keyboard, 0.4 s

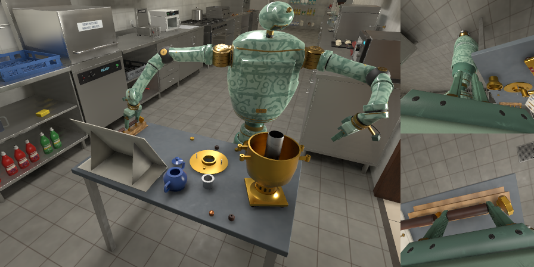R -425 723 1296, -23 97 12, 45 0 89, 85. L 630 582 915, -24 86 45, -88 1 -48, 21. Base. Camera 788, 0 52 85, 100 0 0

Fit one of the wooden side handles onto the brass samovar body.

R> d14 r50 s12 q7 x10
